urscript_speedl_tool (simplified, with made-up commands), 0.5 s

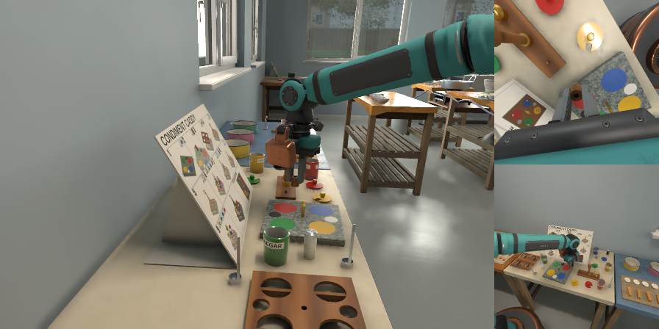R 134 322 879, 0 100 0, 83 0 -56, 19. Camera 408, 0 31 95, 100 -1 0

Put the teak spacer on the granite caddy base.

speedl(in_tool([-0.119, 0.102, -0.017, 0.00, 0.00, 0.00]), a=5)
rq_move(254)
